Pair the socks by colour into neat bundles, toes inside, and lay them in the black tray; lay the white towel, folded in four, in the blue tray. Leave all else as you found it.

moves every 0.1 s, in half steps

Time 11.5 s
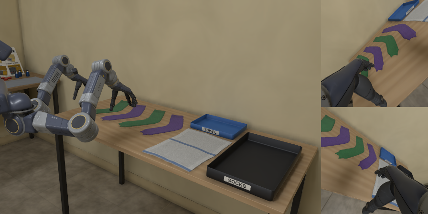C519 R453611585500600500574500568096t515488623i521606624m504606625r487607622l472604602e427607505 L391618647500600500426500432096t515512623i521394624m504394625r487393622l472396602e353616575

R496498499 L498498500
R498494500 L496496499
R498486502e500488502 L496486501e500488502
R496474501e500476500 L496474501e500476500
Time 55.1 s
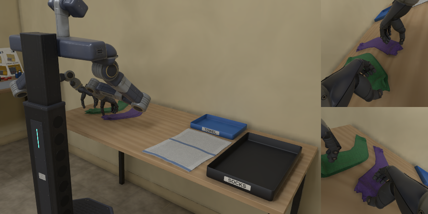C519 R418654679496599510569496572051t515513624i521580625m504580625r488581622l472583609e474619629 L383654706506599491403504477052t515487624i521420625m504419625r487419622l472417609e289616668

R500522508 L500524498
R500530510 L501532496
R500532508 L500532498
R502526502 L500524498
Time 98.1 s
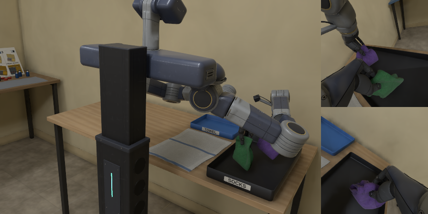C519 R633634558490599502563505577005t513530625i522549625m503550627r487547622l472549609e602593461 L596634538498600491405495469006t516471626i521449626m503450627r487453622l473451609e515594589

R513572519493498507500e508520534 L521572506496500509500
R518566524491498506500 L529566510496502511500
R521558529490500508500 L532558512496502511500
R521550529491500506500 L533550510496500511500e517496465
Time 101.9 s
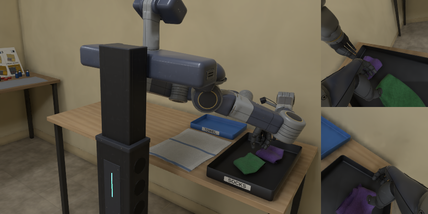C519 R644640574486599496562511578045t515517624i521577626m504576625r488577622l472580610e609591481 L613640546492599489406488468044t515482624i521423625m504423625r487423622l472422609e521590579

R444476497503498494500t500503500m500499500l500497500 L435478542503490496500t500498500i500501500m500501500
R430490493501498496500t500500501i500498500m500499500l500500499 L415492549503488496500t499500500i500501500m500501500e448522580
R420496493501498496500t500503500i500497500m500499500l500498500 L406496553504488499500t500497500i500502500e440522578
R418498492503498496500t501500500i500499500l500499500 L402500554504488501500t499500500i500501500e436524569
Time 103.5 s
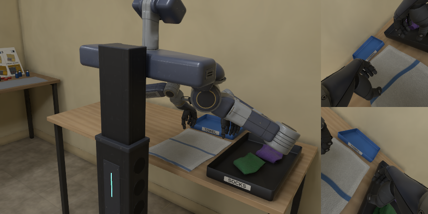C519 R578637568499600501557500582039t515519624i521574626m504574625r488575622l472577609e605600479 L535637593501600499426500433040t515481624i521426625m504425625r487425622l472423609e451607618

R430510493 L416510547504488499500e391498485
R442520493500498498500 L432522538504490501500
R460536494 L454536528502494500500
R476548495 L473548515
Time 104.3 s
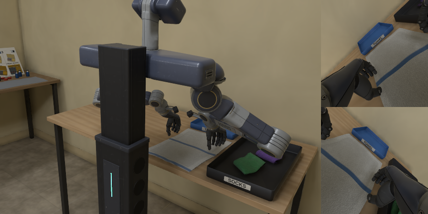C519 R565652566501600502555498584039t515519624i521574626m504574625r488575622l472577609e602608484 L519652603502600501431502428040t515481624i521426625m504425625r487425622l472423609e425610609

R498508498
L498502500
hold
hold
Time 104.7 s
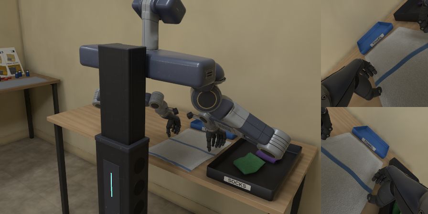C519 R565653566501600502555498584039t515519624i521574626m504574625r488575622l472577609e602608484 L519653603502600501431502428040t515481624i521426625m504425625r487425622l472423609e425610608

hold
R500500500
R502500498 L501498496
hold
L500498498
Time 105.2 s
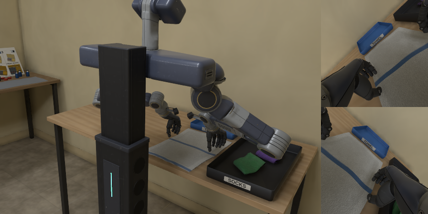C519 R565653566501600502555498583039t515519624i521574626m504574625r488575622l472577609e602608483 L519653603502600501431502428040t515481624i521426625m504425625r487425622l472423609e425610609

hold
hold
R498512508500504500500 L506514509500504500500
R499526516500506500500 L515526519502506500500e505492507
R497532514500506500500 L513534517500506500500
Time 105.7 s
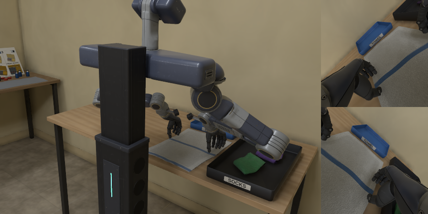C519 R565656568501600502557498582039t515519624i521574626m504574625r488575622l472577609e601610485 L521656605501600502429502429040t515481624i521426625m504425625r487425622l472423609e426610609

R499534506 L507534507
R498526500 L500526500
R498514498 L498514498
R498508498m500501500 L498510498
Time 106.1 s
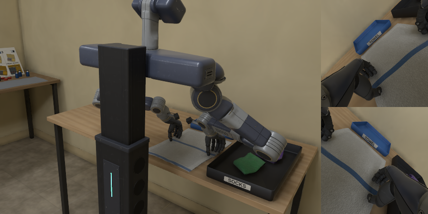C519 R565661569501600502558498581039t515520624i521574626m504574625r488575622l472577609e599611485 L522661606502600501428502430040t515481624i521426625m504425625r487425622l472423609e425610608

hold
Rt500504500i500494500m500495500r500495500l500496500 Lt501496500i500505500m500504500r500505500l500505500
Rm500496500
Rm500496500r500495500l500495500 Lm500504500r500505500l500505500
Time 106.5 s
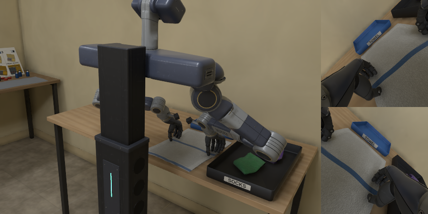C519 R565661569501600502558498581036t515520624i521571626m504571625r488571622l472574609e599611485 L522661606502600501428502430037t514480624i521428625m504427625r487429622l472427609e425610608

Rt500505500i500494499m500496500r500495500l500495500 Li500505500m500504500r500505500l500505500
Ri500494499m500496500r500495500l500495500 Lt501496500i500505500m500504500r500505500l500505500
Rt501500500i500494500m500496500r500495500l500495500 Lt501500500i500505500m500504500r500505500l500505500
Rm500496500r500495500l500495500 Li500505500m500504501r500505500l500505500
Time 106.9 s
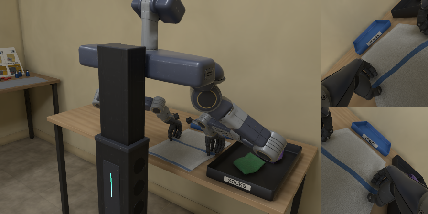C519 R565661569500600502558498581030t514521624i521565625m504567625r488566622l472568609e599611485 L522661606502600501428502430032t514480624i521433626m504432625r487434622l472433609e425610608

Ri500496500m500496500r500495500l500494500 Li500506500m500504501r500505500l500505500
Ri500494500m500496501r500495500l500494500 Li500506500m500504500r500505500l500505500
Rm500496501r500495500l501494500 Li500506500m500505500r500505500l500505500
Rt500501500i500494500m500496500r500495500l501494500 Li500507499m500505500r500505500l501505500
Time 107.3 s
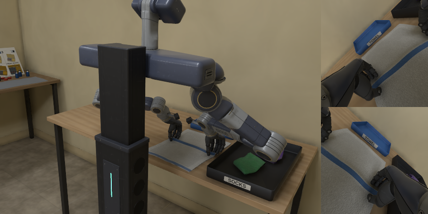C519 R565661569501600502558498581027t515520624i522561626m504562625r488559622l472561609e599611485 L522661606502600501428502430029t514481624i521438626m504436625r487441622l472439609e425610608

Ri499493500m500495500r500495500l500494500 Li500507499m500505500r500505500l501505500
Ri499493499m500495500r500495500l500494500 Li500507499m500505500r500505500l500505500
Ri500492499m500495500r500495500l500494500 Li500505500m500505500r500505500l500505500
Ri500493499m500495500r500495500l500494500 Li500505500m500504500r500506500l500505500
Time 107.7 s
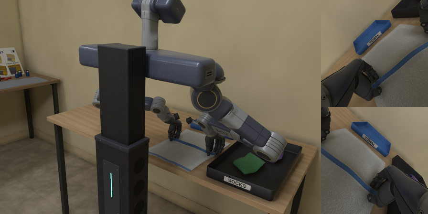C519 R565661569501600502558498581020t514520624i521554626m504556625r488553622l472554610e599611485 L522661606502600501428502430022t514480624i521445625m504443625r487447622l472445609e425610608

Ri500494499m500495500r500495500 Li500505500m500504500r500506500l500505500
Ri500494498m500496500r500495500 Li500506499m500504500l500505500
Ri500496499m500496500 Li500506499m500504501
Rm500496500 Lm500504501
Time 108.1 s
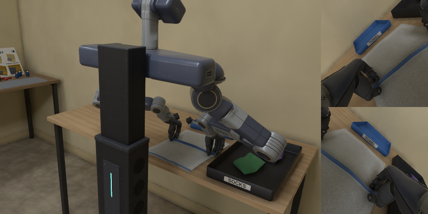C519 R565661569501600502558498581014t514520624i521548625m504550625r488548622l472549610e599611485 L522661606502600501428502430016t514480624i521451625m504448625r487452622l472451609e425610608

Rm500496501 Lm500504500
Rt501511499m500501500 Lm500505500
Rt502519497i499495498m500499499 Lt501488499i499502499m500500499
Rt502524495i499492497m500498498 Lt502481497i499506498m500501499
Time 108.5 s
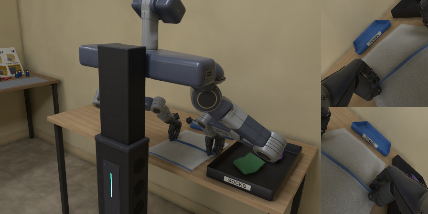C519 R565661569500600502558499581006t515526624i521546624m504548624r488547622l472549610e599612485 L522661606502600501428502430011t514479624i521454624m504453625r487453622l472451609e426610608

Rt502520495i499491496m500496498 Lt503477495i499508496m500502498
Lt502481496
Rt502518495m500495498 Lm500504499
Rt502519495
Rm501495499 Lt502483496m500505499
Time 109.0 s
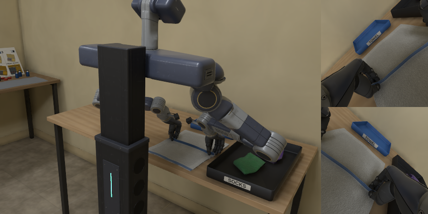C519 R565661569501600502558498581002t515528624i522545624m503547624r488547622l472549610e599612485 L522661606502600501428502430003t514471624i521454624m504452624r487453622l472451609e426610608

Lt502483495
Rt502520495m501495498
Lt502482495m501505498
hold
Ri497493497
hold
Rt502520494 Lt502482495
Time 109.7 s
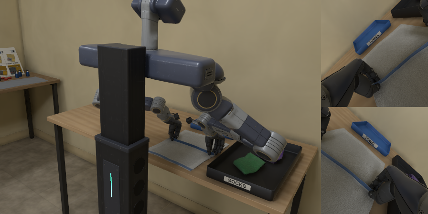C519 R565661569501600502558498581002t514529624i520546624m504547625r488547622l472549610e599612485 L522661606502600501428502430002t514471624i522454624m504453625r487453622l472451609e426610608

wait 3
R500504498 L498504502
R500496498 L498498500
R500484500 L498484500
R500466500 L498466500
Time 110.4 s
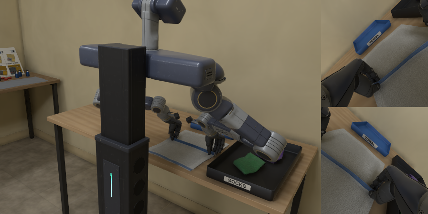C519 R565660569501600501558499581002t514529624i520546624m504547625r488547622l472549610e599612486 L522660606501600501428501430002t514470624i522454624m504452625r487453622l472451609e426610609

R498454498e510488512 L498454498
R496452497e511486516 L499452496
R498460498 L500460498
R500472500 L500472498
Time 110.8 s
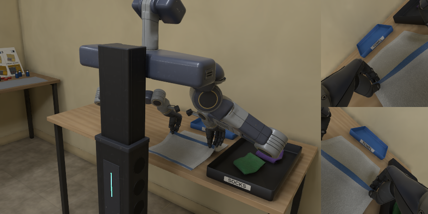C519 R565650569501600502558498581002t514529624i520546624m504547625r488547622l472549610e601609488 L522650606502600501428502430002t514470624i522454624m504452625r487453622l472451609e427608611

R498484500 L500484498
hold
hold
hold
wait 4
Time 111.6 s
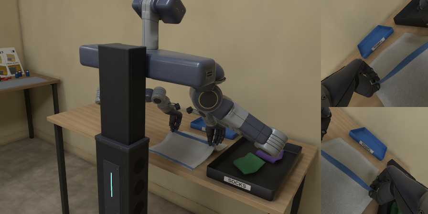C519 R565648569501600502558498581002t514529624i520546624m504547625r488547622l472549610e601609489 L522648606502600501428502430002t514470624i522454624m504452625r487453622l472451609e427607612

R500490498500502498500 L500488502502502500500
R498474498 L503472505502506498500e504480513
R498452500502504498500 L508450510502510498500e504468523
R498434500505506497500 L512434512503514496500e504462523
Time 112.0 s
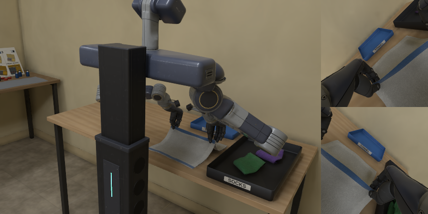C519 R565643569502600502560497580002t514529624i520546624m504547625r488547622l472549610e602608491 L523643607502600502426503433002t514470624i522454624m504452625r487453622l472451609e428604614

R498418500505508497500 L515418517503518496500e503454527
R496410501505508497500 L519410520503522494500e501448527
R497414504503510496500e511468569 L522414525503524494500
R501424506503512494500e522440567 L529424530503526494500
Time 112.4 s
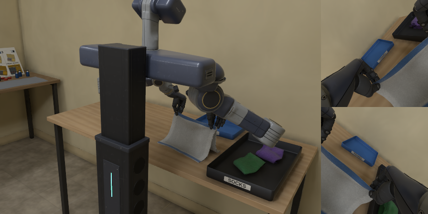C519 R564625570504600505565493576002t514530624i520546624m504547625r488547622l472549610e603604503 L527625612506600504416507446002t515470624i522454624m504452625r487453622l472451609e429593620

R504442513505512495500e520432557 L538442536503528494500m500506497
R506458520505514497500e514438545 L545458541501532494500
R510470524503516496500e508444542 L550468546501534494500
R511476527503518494500e507446538 L555476551501536494500
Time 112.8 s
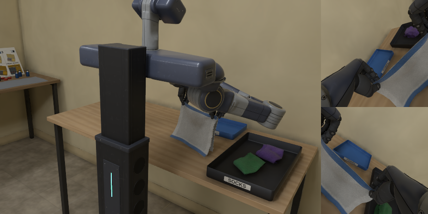C519 R566615574508599508571489570002t514530624i520546624m504547625r488547622l472549610e607590515 L536615620510599503407511464001t515470624i522453624m503453625r487453622l472451609e432586623

R511480527503518494500e501448537 L555480553501536494500
R509482528505516497500e500450531 L555482551502536492500
R505486525503516496500e496460532 L548486546503534494500
R498492520502516498500e489468535 L537492540503532496500
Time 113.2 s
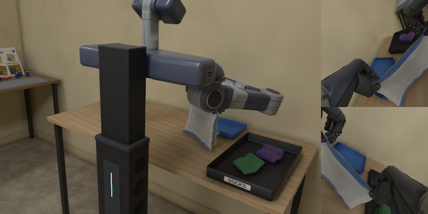C519 R568611581512599509580485559002t514530624i520546624m504548625r488547622l472549610e606580522 L549611633515599500401515493001t516470624i522453624m503453625r487453622l472451609e441585626

R482506511500514500500e486468538 L517506528502528500500
R467522502499512504500e480472539 L497522516501522504500
R452534495497510506500e477480542 L475536503503514507500
R441546489497508507500e470486547 L458546494502508509500
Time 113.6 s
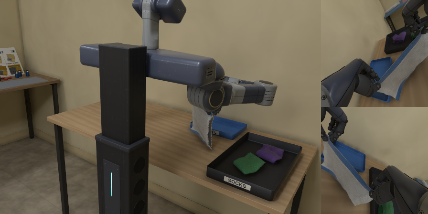C519 R562615582511599507585487551002t513530624i520546624m504547625r488547622l472549610e602574531 L550615637512599499401512509001t516469624i522453624m503453625r487453622l472451609e445586626

R435554487497506507500e470480549 L447552490502506509500
R435556487497504507500e466470550 L441556489501504506500
R436558485495502507500e459466553 L439560488501502506500
R436560485e451468556 L438562486501502506500
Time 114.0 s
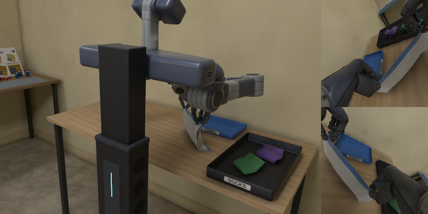C519 R548628580506600503587493548002t513530624i520546624m504547625r488547622l472549610e594568543 L537627635507600499401507513001t516469624i522453624m503453625r487453622l472451609e435593622

R436562485497500504500e440468558 L436562485501500506500
R436562485497500506500e432478554 L436562485501500504500
R436560485497500506500e440510545 L436560485501500504500
R438560486499500506500e444538536 L438560486501500506500e474516477
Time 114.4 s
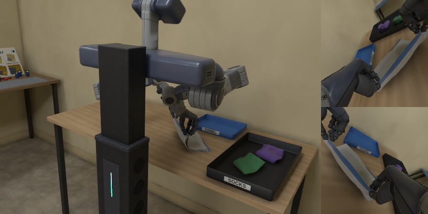C519 R534641577503600501588496548002t513530624i520546624m504547625r488547622l472549610e579566555 L523641632504600500401504513001t516470624i522453624m503453625r487453622l472451609e423601614

R440560486499500506500e447548531 L440558486e461528460
R444556485e448548525 L441556487499500504500e464536452
R450548486e451544519 L447548488e470528457
R455540489500500502500e459534514 L455540489502500502500i498509496
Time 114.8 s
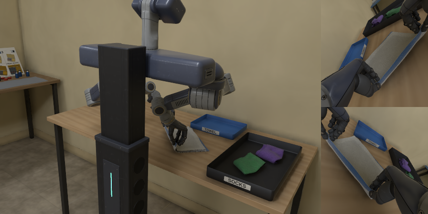C519 R521654575501600501588499548002t513530624i520546624m504547625r488547622l472549610e568576561 L511653630501600500401501513001t516470624i522453624m503454625r487453622l472451609e415607604

R463532491 L465530493
R471524490 L473522493
R481514492 L481516494
R489510496 L489510496m501504498l500499500
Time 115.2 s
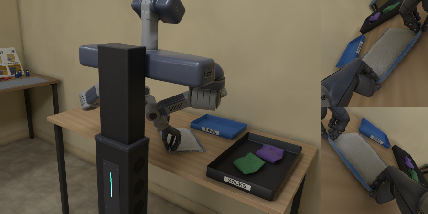C519 R515659573500600500588499548002t513530624i520546624m504547625r488547622l472549610e561581562 L504659629501600500401501512001t516470624i520453624m503454624r487453622l472451609e410610598

R494504497t503512497i501501500m500503500r499507501l498506501 L494504499t500490497i501500500m501495501r500493501l498493501
Rt502498499i502518502m499517501r499521502l498516501 Lt499503499i501480503m500482502r499481501l498482502
Rt501489500i501527502m500529502r499530501l499524500 Lt499512500i500474502m500472502r498473500l499476501
Rt501485500i500526500m500523500r500520499l502523499 Lt499516500i499476500m500476500r500479500l502477499
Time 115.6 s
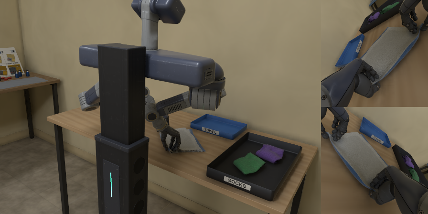C519 R514660573500600500588500548017t515528624i521559626m504561626r487565624l470564611e560581562 L503660629500600500401500512017t515472624i521439627m504439626r486436623l470435611e410610598

Rt500488501i499520498m501517499r501508498 Lt500512501i499480498m501483499r502491499
Ri499516497m501513498r501504499l502507499 Li500485497m501486498r502495499l502493499
Rt500499500i500512498m500511499 Li500489498m501489499r501497499
Ri500504500r500503500 Lm500492499
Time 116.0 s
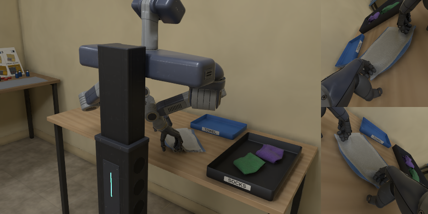C519 R514660573500600500588500548050t515516625i520583624m505581624r488576622l473579609e560581562 L503660629500600500401500512050t515484624i521418624m505419624r488424621l473421610e410610598

Ri501496502l500501500 Li500501500m500497500
Ri500493502m500500501 Li500506502m500500501
Rm500498501 Li500507502m500502501
Ri500496500m500497501 Lm500503501
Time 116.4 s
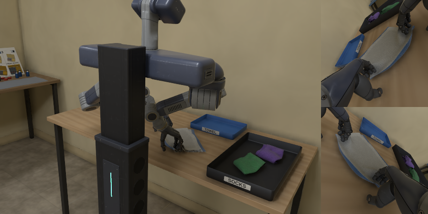C519 R514660573500600500588500548049t515517624i521579626m504583625r487577622l473579609e560581562 L503660629500600500401500512050t515484625i521420625m505417624r488423621l473421610e410610598

Rm500496501 Li500504500m500504501
Ri500498500m500496501 Lm499504501
Ri500498500 Li501502500m499504501
Rm500497500
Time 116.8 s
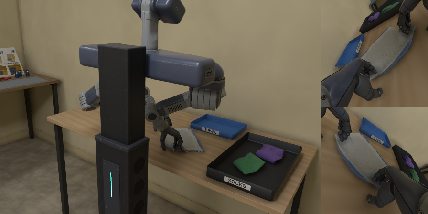C519 R514660573500600500588500548045t515517624i521576625m504579626r487577622l473579609e560581562 L503660629501600500401500513046t515484625i521424625m504421626r488423621l473421610e410610598

Lm500503500
hold
Ri501500500m499499500
hold
Ri500501500
Ri500501500 Li500499500
Li499499500
Ri500501500
Rm501500500 L501500496m500500499
R501500496
Ri500501500
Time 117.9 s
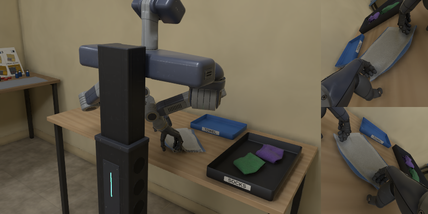C519 R514660573500600500588500548045t515517624i521577625m504577625r487577622l473579609e560581562 L503660628500600500401500512045t515484625i521424625m504424625r488423621l473421610e410610598

Lm501499500
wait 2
R502490498 L503490496i501499500
R504478499 L505478497m500499501
R508462500 L506462499
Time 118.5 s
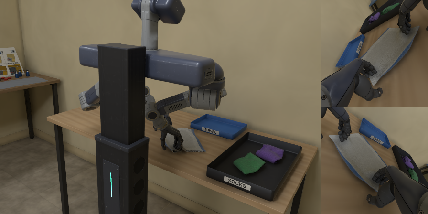C519 R514658573500600500588500548045t515517624i521577625m504576625r487577622l473579609e561580562 L504658628500600500401500512046t515484625i521423625m505423625r488423621l473421610e410609598

R508454500 L508452500
R505468497e515492497 L504466499
R502488498e514518492 Lm499501500
R500498498t500498500i500501500m500502500r500502500l500502500e512538488 L500498498t500501500i500499500m499499500r500498500l500498500
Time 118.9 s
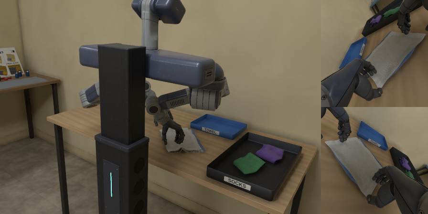C519 R515651573500600500588500548045t515517624i521577625m504576625r487577622l473579609e564579561 L505651628500600500401500513046t515484625i521423625m504423626r488423621l473421610e410607601

R508486502500496500500t500490500i500510500m500510500r500510500l500510500e518516489 L503484496500496500500t500503500i500497500m500497500r500496500l500496500
R519466506500490500500 L505464495500492500500m500497500
R528462512502482500500 L505460493500484500500
R537472517502476500500 L502472488498474498500e487492495
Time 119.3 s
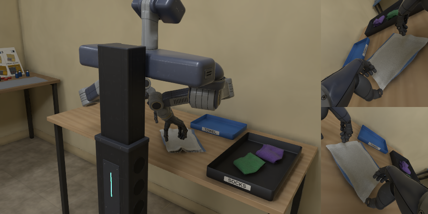C519 R519646575500600500584500554063t515508624i521587625m504586625r487586622l472589609e570578559 L505646628500600500400500506051t515486625i521420625m504420626r488419621l473417610e410605601

R544484523504470501500 L499484484498468498500
R546490525504464503500 L497490483498464498500
R548492526502462500500e568456456 L497492483498464498500
R548492526504464501500e560454453 L497492483498464498500
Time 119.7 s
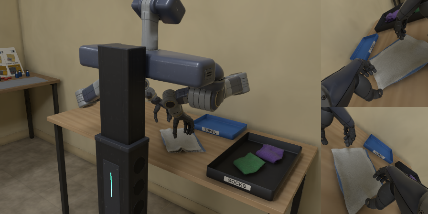C519 R529643581499600502567499574065t515507624i521587625m504586625r487587622l472589609e584570551 L505643625502600499402502480051t515486625i521420625m504420626r488419621l473417610e406606597

R548494526504464501500 L497494483496464497500
R548494526504464501500 L497492483496462497500
R546494525504464501500 L498494481498462500500
R546492525504464503500e545466435 L498494481498464500500
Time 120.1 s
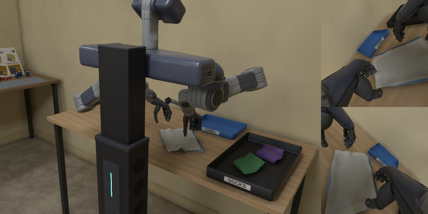C519 R539642587498600504545498589065t515507624i521587625m504586625r487587622l472589609e597562539 L505642622505600498411503454051t515486625i521420625m504420626r488419621l473417610e406611592

R540494526502464502500e538464442 L498496479498464498500
R530498524502462502500e526472452 L501498476498464498500
R516500523502462502500 L501502472498464498500
R508502524500464502500 L504504468498464500500
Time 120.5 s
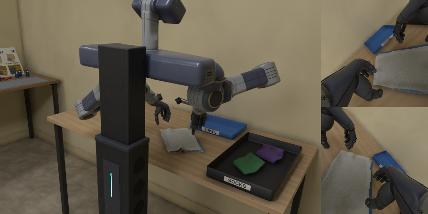C519 R545642593495600504518497598065t515507624i521587625m504586625r487587622l472589609e603556528 L505642617507600498427504432051t515486625i521420625m504420626r488419621l473417610e409618586

R503504525500464502500 L504504468498462500500
R501506527499464504500e491472504 L506504469498462500500
R499506524499464504500e483460513 L506506469498464498500
R499504524500462502500e476458520 L505506466498464498500
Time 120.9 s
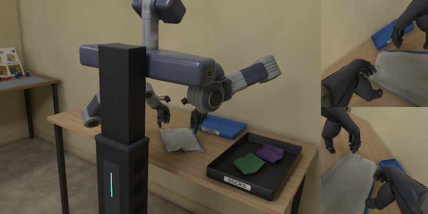C519 R546643599492600501491499600065t515507624i521587625m504586625r487587622l472589609e601549529 L506643610509600499449503414051t515486625i521420625m504420626r488419621l473417610e416626583

R500504520500466502500e471462523 L502504470498468500500
R500502518502474502500e473472523 L503502476498474500500
R500500518502480500500e503518505 L504504480500478500500
R499504516500478502500e534566482 L504506478500478500500
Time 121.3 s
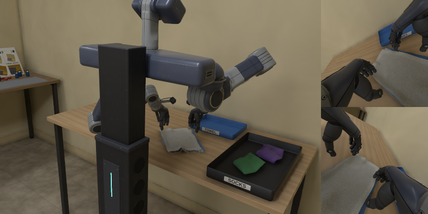C519 R546644604492600499471498596065t515507624i521587625m504586625r487587622l472589609e598545532 L507644605510600500469503405051t515486625i521420625m504420626r488419621l473417610e424632580

R499512514499474504500e539592477 L505512474498476500500
R497518514500474502500e525584487 L507518477498476500500
R494524509500480500500e511570498 L507526483500482500500
R493528505500486500500e504546501 L506530489500488500500
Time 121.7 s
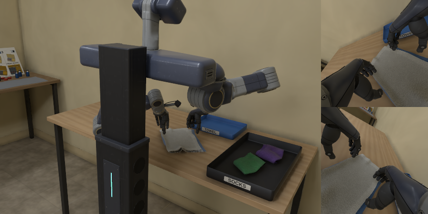C519 R546648607490599497455498589065t515507624i521587625m504586625r487587622l472589609e604562529 L508648601510599500485502401051t515486625i521420625m504420626r488419621l473417610e430635577

R494524501 L503526496
R494516499 L500518498
R496508497
hold
